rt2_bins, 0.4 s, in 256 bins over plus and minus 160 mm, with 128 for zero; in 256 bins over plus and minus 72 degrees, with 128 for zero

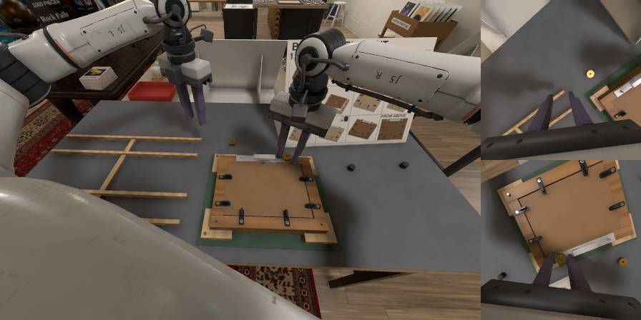R 486 57 53, 0 0 -100, 11 99 0, 32. L 479 350 93, 0 0 -100, -10 -99 0, 40. Base. Camera 139 34 421, 58 28 -77, 44 -90 0

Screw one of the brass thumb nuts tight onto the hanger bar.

0 128 128 128 128 128 214 220 128 128 128 128 128 128 176 128 128 128
